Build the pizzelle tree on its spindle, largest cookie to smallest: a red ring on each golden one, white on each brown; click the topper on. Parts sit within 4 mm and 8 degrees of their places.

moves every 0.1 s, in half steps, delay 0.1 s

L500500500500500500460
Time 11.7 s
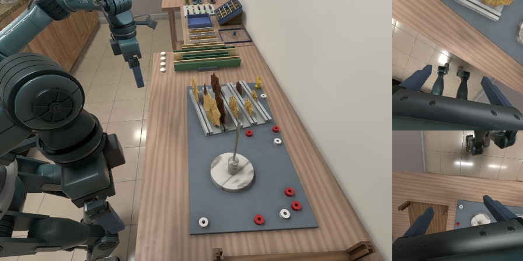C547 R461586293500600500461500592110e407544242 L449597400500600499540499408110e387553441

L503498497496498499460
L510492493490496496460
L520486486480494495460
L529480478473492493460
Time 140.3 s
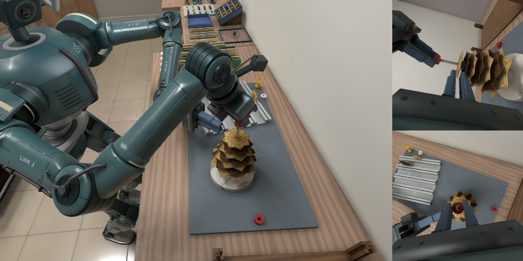C547 R525596346539587529560500420024e448587297 L514612356579500439500600500009e473581458

R500532500
R500548500
R500552500
R500544500e493530493
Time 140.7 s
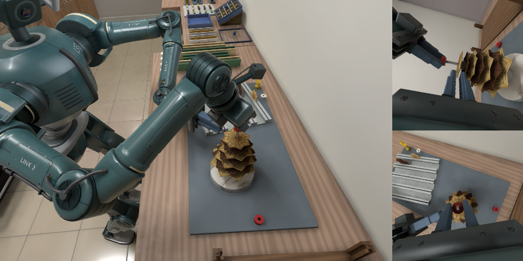C547 R525602346539587529560500420024e447590296 L514612356579500439500600500009e473581458

R500530500e496526499
R500516500e499512499
Re499504499 Le500492497
hold
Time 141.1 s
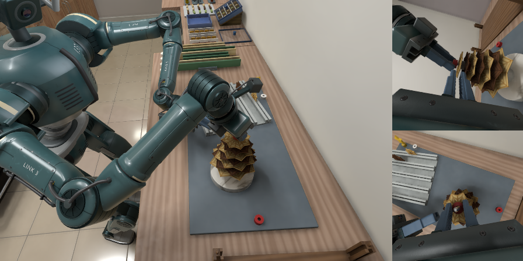C547 R525609346539588529560500420024e447595295 L514612356579500439500600500009e473581458

hold
R500500500500498500510 L503504517500496506515
R499498499 L508506535502492513500
R486490489500500500500 L509508559502488521500
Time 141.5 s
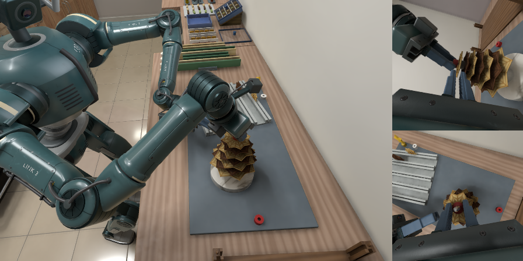C547 R525609345539587529560500420026e446595295 L514613357579501439499600500009e473580458

R473478479 L512510576502486530500e485474555
R461454474504496496500 L513512588500484534500e480470564
R460432475510488490500 L515514590502482535500e475468565
R476420490515480484500 L514516592502482535500e471468564
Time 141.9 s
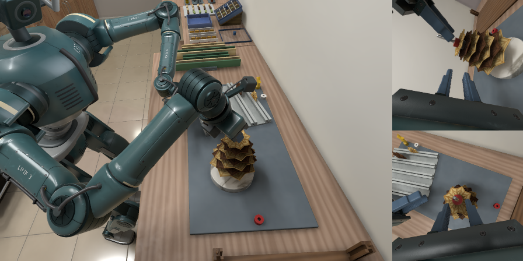C547 R520604342539587531561500421034e444594290 L516615372583517447479598500024e470575470

R497418514520476483500 L513514590502482535500
R510418532521474481500 L511514592502480535500
R512422542518476481500 L511514592502480535500
R506438542514484486500 L511514592502482535500
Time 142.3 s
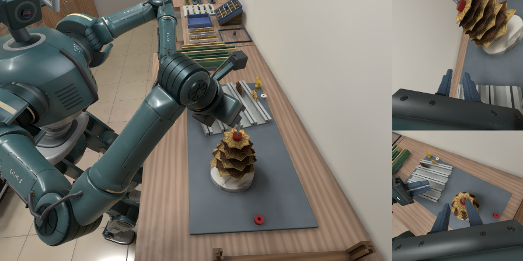C547 R517587344543576548573501432034e442591288 L519618391582539459455589496024e464569483

R502458538508490491500 L513514593502482535500e458468549
R500480523 L511514592502482535500e460468539
L510514590502482535500
L510512593502480535500e467494537
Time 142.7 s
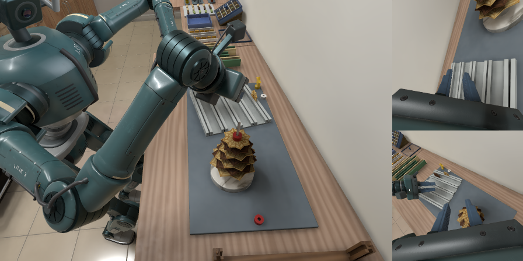C547 R518577351544570557579500439034e445588292 L521621411574560470435575490024e455563494

L510512593502480535500e471506536
L507514593503480537500e475510531
L507514590503482537500e479508524
L507512590502482535500e483504517
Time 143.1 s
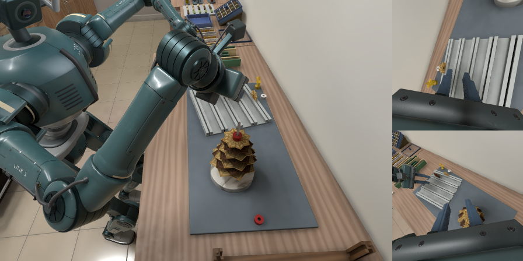C547 R518577351544570556579500439034e445588292 L523624430560578481420557481024e449563501

L507512590502482535500e489502511
L507512590502480535500e494502506
L505512589502480535500
L504510588502482535500
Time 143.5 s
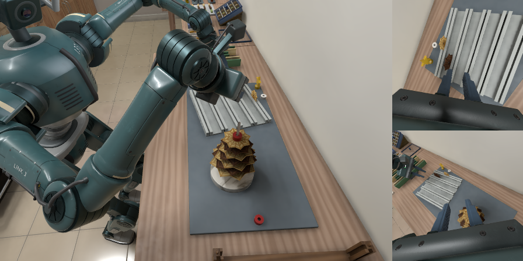C547 R518577351544570556579500439034e445588292 L524626450540591488411535470024e446564504

L505510589502482535500
L505510589503482534500
L504510582503484531500
L504506565503486525500e520500480
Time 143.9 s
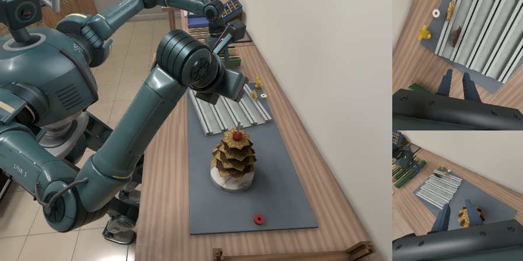C547 R518578351544570556579500438034e445588292 L525628470514599493410510457024e449567502

R499500501 L503504545502490518500e518500481
L502500524e510498490
L500500508500498503500
hold
